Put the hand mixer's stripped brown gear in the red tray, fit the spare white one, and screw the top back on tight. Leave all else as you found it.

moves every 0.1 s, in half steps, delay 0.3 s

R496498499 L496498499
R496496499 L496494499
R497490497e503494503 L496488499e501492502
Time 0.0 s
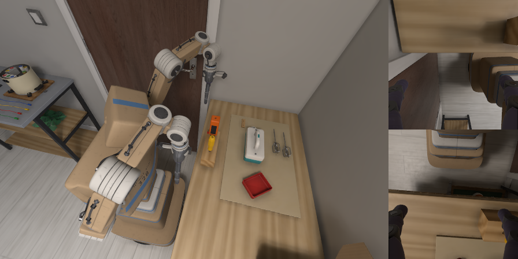C551 R491667337500600500518500598126t500426646i500574647e454605294 L522661446500600500482500402126t500575646i500426647e474601418

R497480497e505486504 L496480499e502484501
R496472499e505480506 L497472497e503476503
R496468499e502474507 L499464498e500470506
R498460499e498464508 L498458499501500498500e500464508
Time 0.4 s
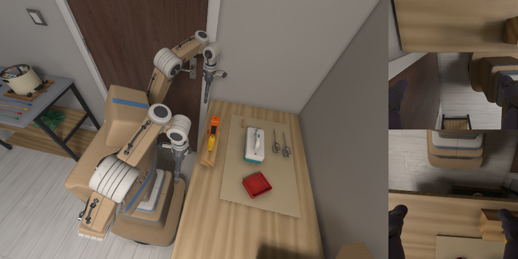C551 R490665337500600500518500598126t500426646i500574647e454604294 L522660446500600500482500402126t500575646i500426647e474601418

R498452499501500498500e492460512 L496452499e498460514
R497444497e486458519 L496444499e492458525
R497452497e492460514 L498450499e496460520
R498460499e498462508 L499458498e501462509
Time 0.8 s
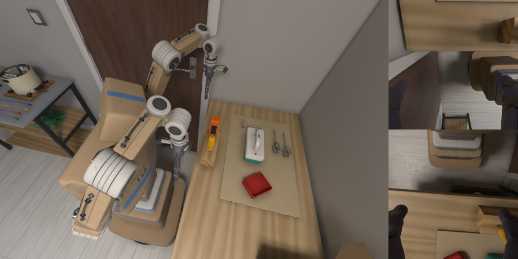C551 R490658337500600500518500598126t500426646i500574647e453598296 L522652446500600500482500402126t500575646i500426647e473594419

R499458498e497462510 L499458496e501462509
R497460497e498462508 L497458497e502462507
R496460499e498462506 L496458499e501462509
R496462499e498464506 L496460499e502464507
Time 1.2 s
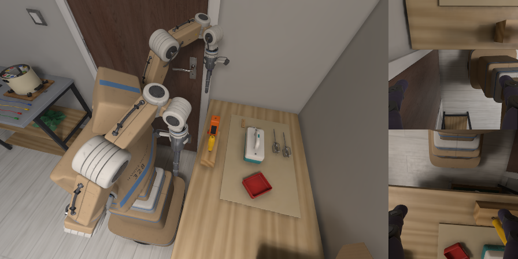C551 R490647337500600500518500598126t500426646i500574647e451589298 L522642446500600500482500402126t500575646i500426647e471585422

R497462497e498464506 L496460499e502464507
R497462497e500464506 L499460498e502464507
R499460498e500464506 L499460498e503464505
R499460498e500462506 L496460499e503462503
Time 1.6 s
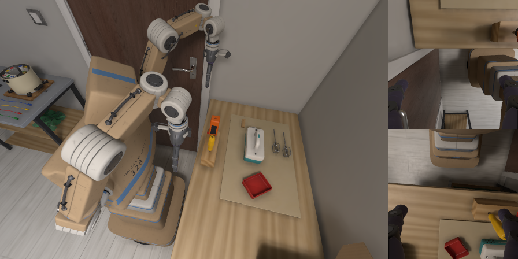C551 R490639337500600500518500598126t500426646i500574647e450580298 L522633446500600500482500402126t500575646i500426647e471576423

R496458499e497462510 L496456499e501462509
R496460499e497464510 L497458497e501464509
R496460499e498464508 L496460499e501464509
R497462497e500464506 L499460498e502464507
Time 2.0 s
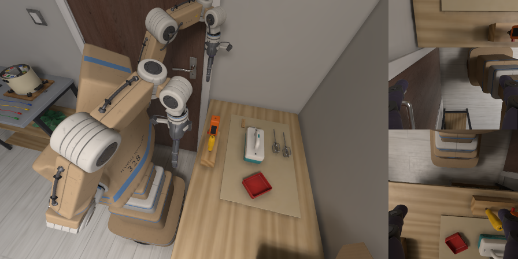C551 R490630337500600500518500598126t500426646i500574647e449572299 L522625446500600500482500402126t500575646i500426647e470568424

R497462497e501464504 L499460498e505464506
R497462497500500500500e501464504 L497462497500500500500e505464504
R497462497e501462504 L496462499e503462503
R496460499e500462506 L496458499e503462505
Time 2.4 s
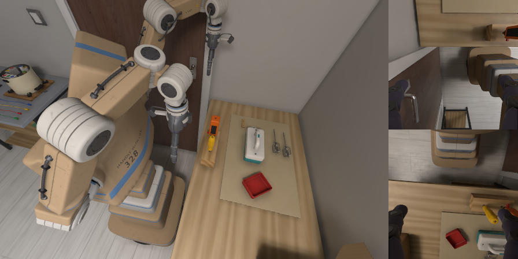C551 R490622337500600500518500598126t500426646i500574647e449564300 L522616446500600500482500402126t500575646i500426647e470560425

R496458499e500462506 L497456497e502462507
R497460497e500464506 L497458497e502464507
R499460498e498464506 L498460499e502464507
R499460498e501462504 L498460499e503462505
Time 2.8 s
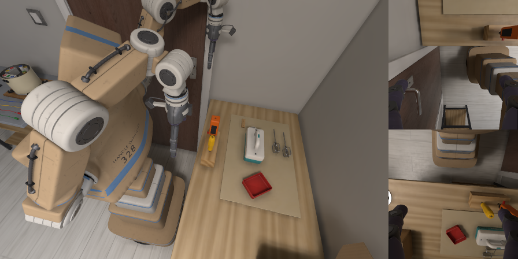C551 R490613337500600500518500598126t500426646i500574647e448555300 L522607446500600500482500402126t500575646i500426647e470551426

R497460497e501462504 L497460497e505462504
R497460497e501462502 L497458497e505462504
R496460499e503462505 L497458497e503462503
R496458499e500462506 L496458499e502462507
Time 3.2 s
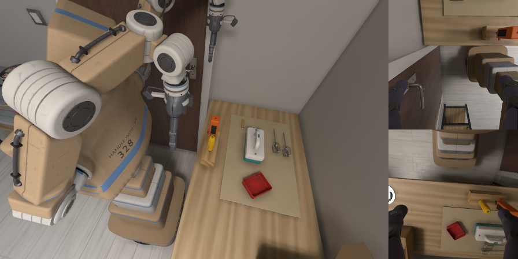C551 R491605337500600500518500598126t500426646i500574647e448547301 L522599446500600500482500402126t500575646i500426647e470543426

R497460497e501464504 L496460499e503464503
R497466497e507464498 L497464497e507464496
R497476497e513468491 L497474497e512468487
R497484497e510480495 L497482497e509478492
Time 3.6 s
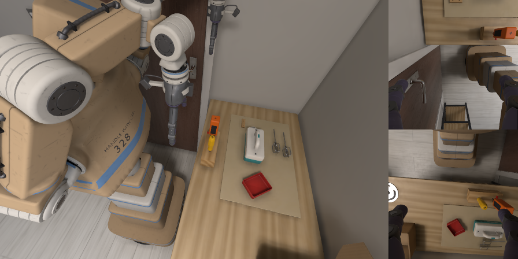C551 R491597337500600500518500598126t500426646i500574647e448538301 L522592446500600500482500402126t500575646i500426647e470534426

R497490497e504492501 Le502490499
Re500500506
hold
hold
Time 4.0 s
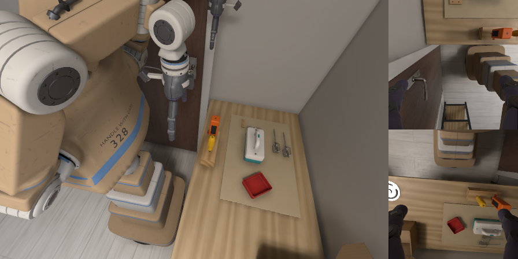C551 R491592337500600500518500598126t500426646i500574647e450531299 L522586446500600500482500402126t500575646i500426647e471527424

hold
B500500499
B498500494
B496501487
B493502478
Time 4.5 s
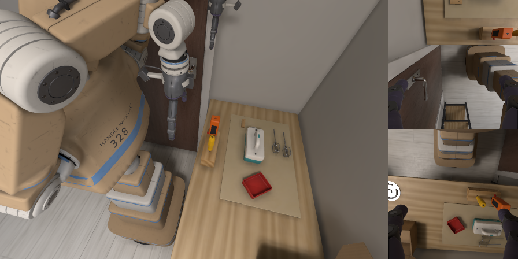C551 R491592337500600500518500598126t500426646i500574647e449531300 L522586446500600500482500402126t500575646i500426647e471527424

R494498498 B490502469
B488502461
B485503454
L497496497 B483503447
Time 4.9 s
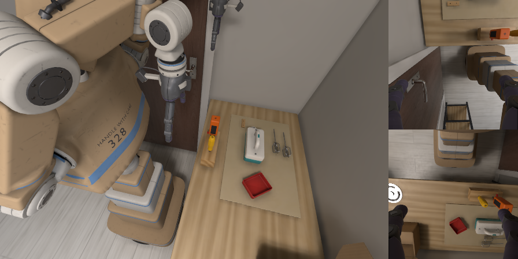C551 R489592335500600500522500598126t500426646i500574647e446531299 L524586443500600500478500402126t500575646i500426647e472527422

B482504442
B479505435
B478505431
B476505425
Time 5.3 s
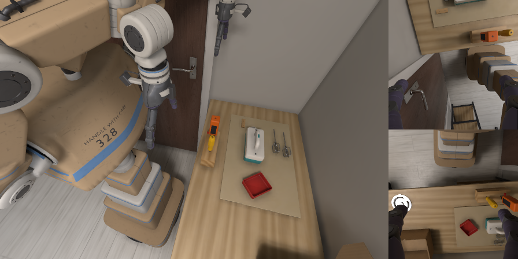C551 R480592328500600500535500594126t500426646i500574647e432531299 L529586430500600500465500406126t500575646i500426647e475527417

B476506423
B475506421
B474506418
L498498501500500500500 B474506418
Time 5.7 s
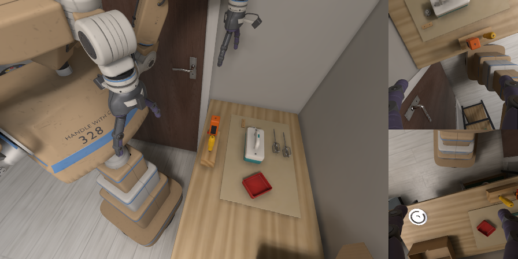C551 R467592322500600500551500586126t500426646i500574647e412531302 L534586413500600500449500414126t500575646i500426647e478527409

L496496501 B475506419
B476506421
B475506421
B476506426
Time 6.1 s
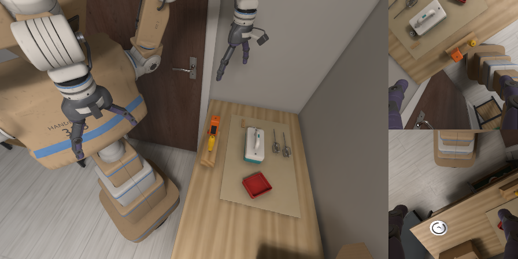C551 R445592317500600500573500569126t500426646i500574647e389531311 L535586385500600500427500432126t500575646i500426647e480527399

R495498503 B478505430
B479505433
B481504441
B483504446
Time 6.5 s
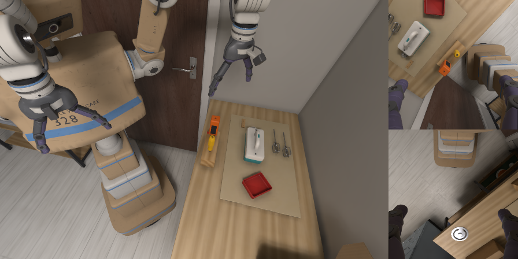C551 R426592317500600500587500550126t500426646i500574647e371531324 L530586363500600500413500450126t500575646i500426647e480527389

B485503452
B487503459
B490502468
B492501476
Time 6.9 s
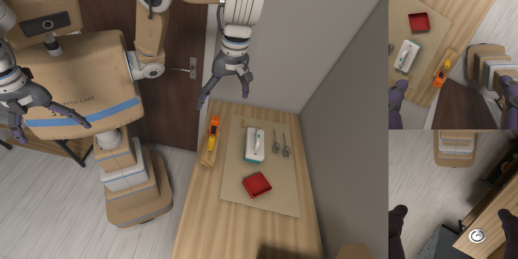C551 R412592320500600500595500533126t500426646i500574647e359531338 L522586346500600500405500467126t500575646i500426647e478527381

B495501484
B498501493
hold
hold
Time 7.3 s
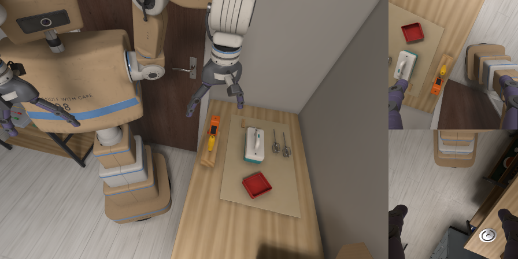C551 R404592323500600500597500523126t500426646i500574647e353531347 L516586338500600500403500478126t500575646i500426647e476527376

hold
hold
L499514516501484502500t500491500i500510500
L503534530502468507500t500488500i500512500e483500493
